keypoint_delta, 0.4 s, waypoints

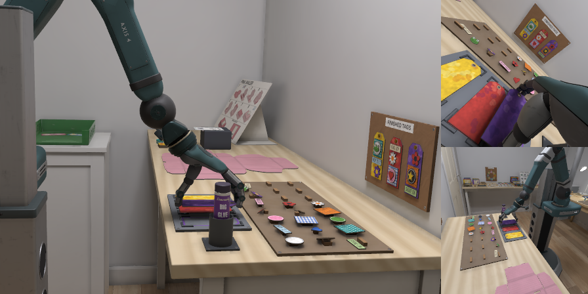R -13 313 1068, 2 100 0, 99 -2 15, 96, tips 15 -20 118, 21 113 120, 4 113 122. Base. Camera 343, 1 17 99, 100 -4 0

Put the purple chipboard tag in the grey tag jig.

R500500501500500499500500499t499503501i500497501m500497501 B445500500
